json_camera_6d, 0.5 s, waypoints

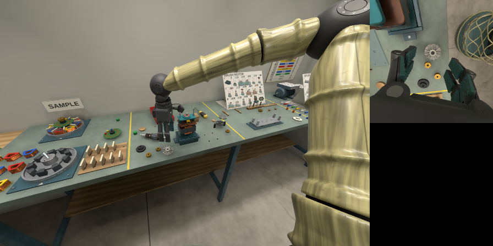R -87 51 593, 1 84 55, -11 54 -83, 72. Base. Head -15 33. Camera 479, 0 -84 -54
{"arm": {"position": [-0.087, 0.051, 0.593], "rotation": [0.994, 0.056, -0.098, -0.112, 0.543, -0.832], "gripper": 0.072}, "base": [0.000, 0.000, 0.000], "head": [-0.270, 0.575]}

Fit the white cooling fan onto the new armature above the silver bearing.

{"arm": {"position": [-0.090, 0.132, 0.641], "rotation": [0.981, 0.103, -0.163, -0.193, 0.534, -0.823], "gripper": 0.072}, "base": [0.000, 0.000, 0.000], "head": [-0.272, 0.575]}
